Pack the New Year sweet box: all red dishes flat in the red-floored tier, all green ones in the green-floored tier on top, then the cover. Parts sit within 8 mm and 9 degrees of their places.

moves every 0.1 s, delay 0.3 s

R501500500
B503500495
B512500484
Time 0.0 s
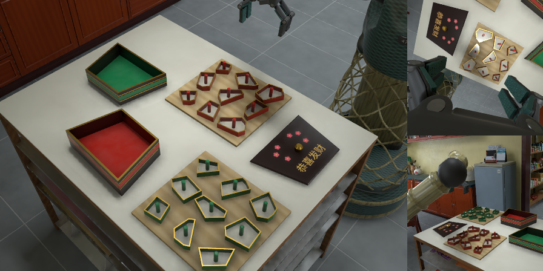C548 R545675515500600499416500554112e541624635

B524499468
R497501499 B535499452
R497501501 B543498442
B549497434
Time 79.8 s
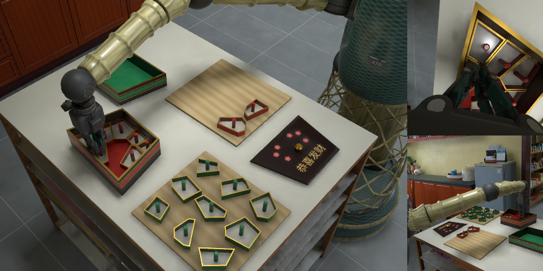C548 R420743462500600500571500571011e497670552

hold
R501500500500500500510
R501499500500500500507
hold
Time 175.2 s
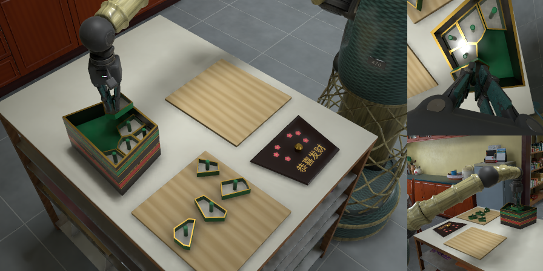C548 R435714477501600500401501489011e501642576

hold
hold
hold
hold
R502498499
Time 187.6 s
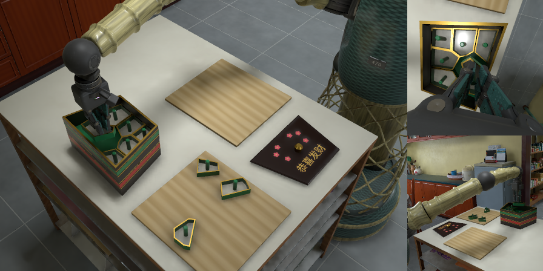C548 R430715455500600500426500433011e502652551

R499508500
R499513499
R500514499
R500515499
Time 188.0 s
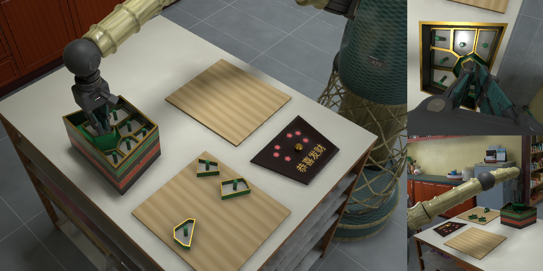C548 R430716455500600500426500433011e502653550

R501515500
R501515498
R501514496
R502511496
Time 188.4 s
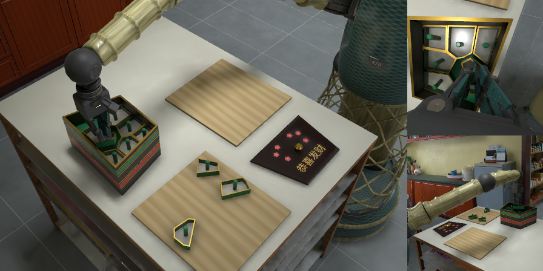C548 R430722455500600500426500433011e502655550

R502508497
R502504499
R501503500
hold
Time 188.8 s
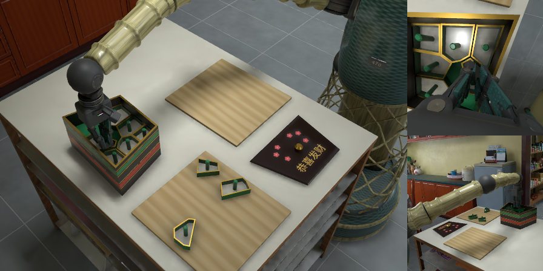C548 R430729453500600500426500433011e501658549

hold
hold
R501499500500500500510
R501499500500500500507
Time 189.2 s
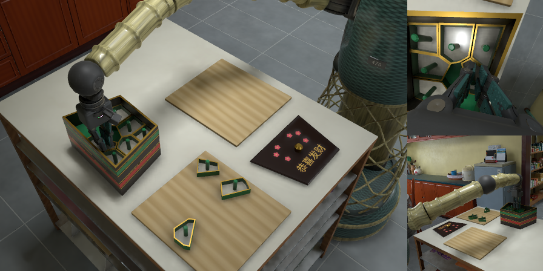C548 R430730453500600500426500433011e501658549

hold
hold
R502493499
R503483499
R514476498500500500510e502487508
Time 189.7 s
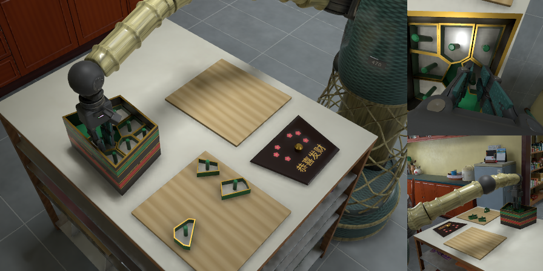C548 R430730453500600500426500433018e501658549

R532475497e501480518
R545481496e502476522
R552487495500501500500e503476521
R555494495e503480518
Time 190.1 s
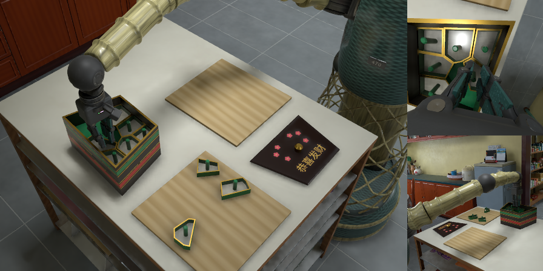C548 R432724453500600500426500433020e502655550

R555498495500501500500e503483515
R555500495e504484510
R555499494500501499500e505485507
R556500494501502499500e505487504
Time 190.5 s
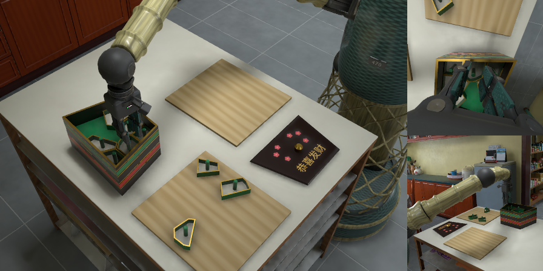C548 R456718450499600500425499434028e503643561

R556501494
R555505495500501499500
R554511495500502499500
R548521495e503498493
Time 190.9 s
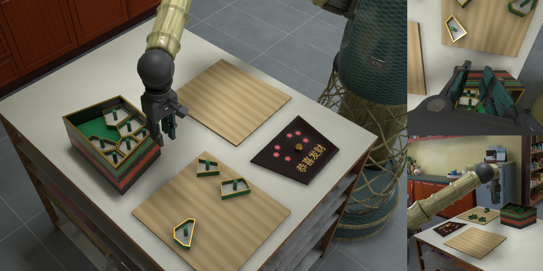C548 R477718448499600500424499435028e505638563

R539531495500501499500e500505491
R527537497e498509490
R515536499e497511491
R508529500e497510493
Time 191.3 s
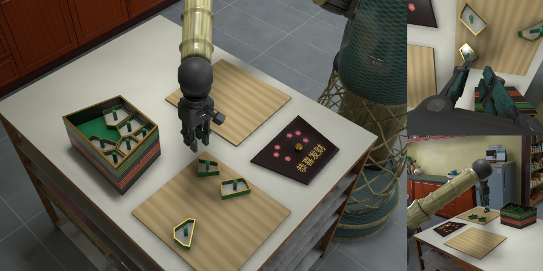C548 R501725446499600500422500437028e507635560

R504520500e497508495
R502512500e498505498
Re499503499
hold
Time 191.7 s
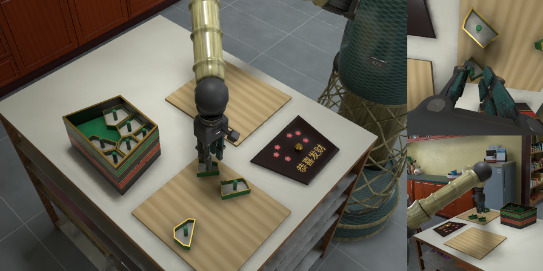C548 R507739445500600500422500437028e506638557

hold
hold
R500507501500501500500
R500514503
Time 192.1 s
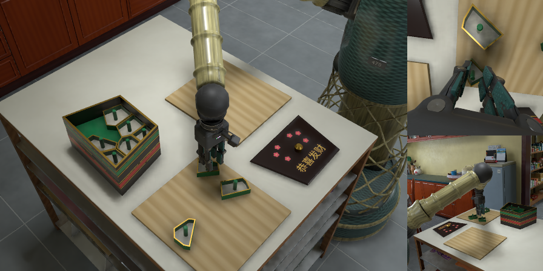C548 R508741445500600500422500437028e506639557

R500515502
R500511501
R501506500
hold
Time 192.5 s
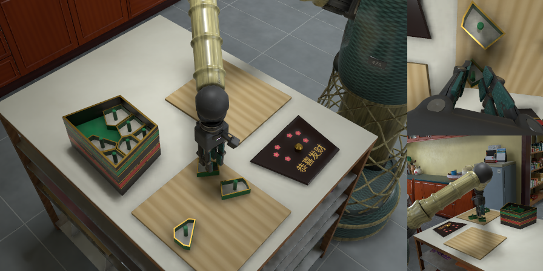C548 R507745446500600500422500438028e506640556

hold
R500500500500500500472
hold
hold
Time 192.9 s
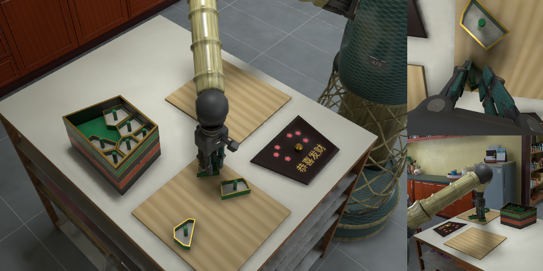C548 R508747446500600500422500438028e506641556

hold
hold
hold
R501489500
